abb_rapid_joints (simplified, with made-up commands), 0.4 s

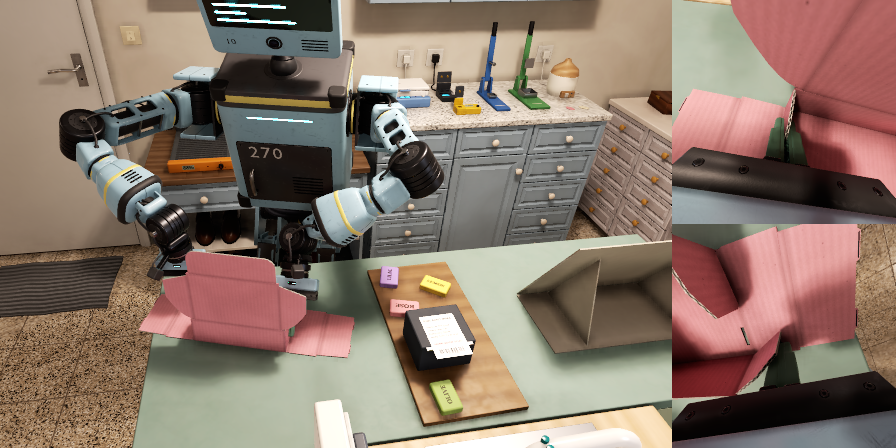R joints 114 37 -119 104 93 -58 65, 457 -162 21, 0 13 -99, -2 -99 -13, 0. L joints 112 21 -125 105 37 -62 110, 552 94 27, 67 -1 -74, -1 -100 0, 2. Torso joints 477. Base. Camera 1316 277 870, -81 -9 -57, -12 99 2
T_ROB_R: MoveAbsJ [113.7,37.1,-118.5,104.1,93.4,-58.2,65.4], v10, fine, tool0;
T_ROB_R: g_MoveTo 0.0;
T_ROB_L: MoveAbsJ [112.3,20.7,-125.0,105.1,37.0,-61.9,109.9], v10, fine, tool0;
T_ROB_L: g_MoveTo 2.5;
Set_torso [476.9];
Set_base [0.0,0.0,0.0];

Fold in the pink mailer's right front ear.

T_ROB_R: MoveAbsJ [111.9,28.6,-116.1,92.9,97.5,-59.5,62.2], v150, fine, tool0;
T_ROB_L: MoveAbsJ [111.4,20.7,-125.5,105.4,34.1,-62.3,111.4], v20, fine, tool0;
T_ROB_L: g_MoveTo 3.1;
Set_torso [476.0];
